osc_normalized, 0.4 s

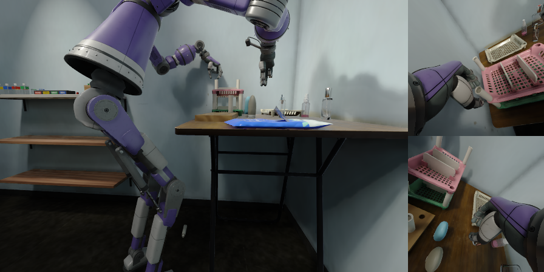R 517 -232 917, 0 0 -100, 87 50 0, 24, tips 15 27 124, 24 66 125, 7 66 125, -10 40 66. L 599 209 1004, 0 -2 -100, -85 53 -1, 33, tips 15 -23 124, 23 -70 125, 6 -71 125, -10 -40 66. Base. Camera -280 -763 806, 62 77 -16, 78 -63 0

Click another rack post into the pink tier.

[0.000, 0.000, 0.000, 0.000, 0.000, 0.000, 0.50, 0.000, 0.000, 0.000, 0.000, 0.000, 0.000, 0.000, 0.000, 0.000, 0.000, 0.000, 0.000, -0.016, 0.011, -0.046, 0.000, 0.000, 0.000, 0.77, 0.010, -0.124, -0.031, -0.006, 0.062, -0.016, 0.000, 0.064, -0.015, 0.000, 0.003, -0.016, 0.000, 0.000, 0.000]
